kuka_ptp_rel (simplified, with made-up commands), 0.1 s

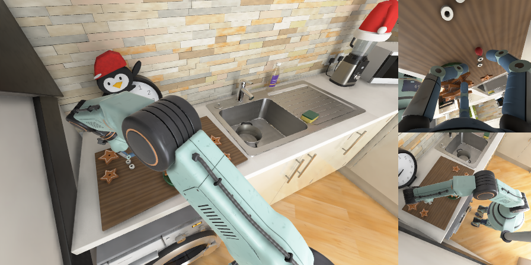R joints -26 41 66 -27 78 99, 554 167 1017, 2 -42 -91, 43 -82 39, 52, tips 0 -1 142, 44 26 146, -44 25 146. Torso joints 282. Base. Camera 45 170 1539, 64 -36 -68, -49 -87 0

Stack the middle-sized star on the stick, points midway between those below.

PTP_REL {A1 -0.29, A2 0.17, A3 0.16, A4 -0.33, A5 -1.98, A6 -3.21}
